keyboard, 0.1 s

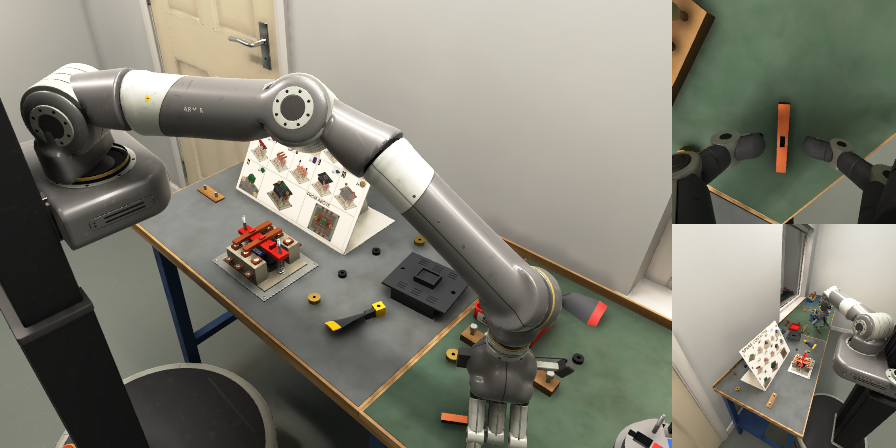R 239 790 524, 1 100 4, -18 4 -98, 36, tips 0 -31 158, 30 125 157, 0 29 160, -30 124 157. Base. Camera 831, -1 60 80, 100 1 0

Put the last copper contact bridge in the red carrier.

> d1 f1 x5 thumb 0 5 -1 middle 0 -4 0
